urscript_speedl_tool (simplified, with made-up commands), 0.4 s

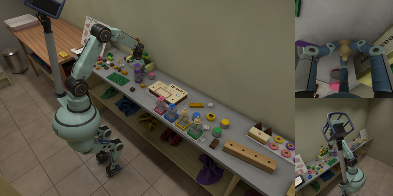R -110 982 1395, 0 100 0, 66 0 75, 28, tips 0 -20 146, 20 12 146, -19 11 147. Base. Camera 1001, -3 67 74, 100 5 0

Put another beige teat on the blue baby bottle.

speedl(in_tool([0.001, 0.000, -0.047, 0.00, 0.00, 0.00]), a=5)
rq_move(209)
set_thumb([0.000, 0.000, 0.000])
set_index([0.000, 0.000, 0.000])
set_middle([0.000, 0.000, 0.000])
set_base([0.000, 0.000, 0.000])
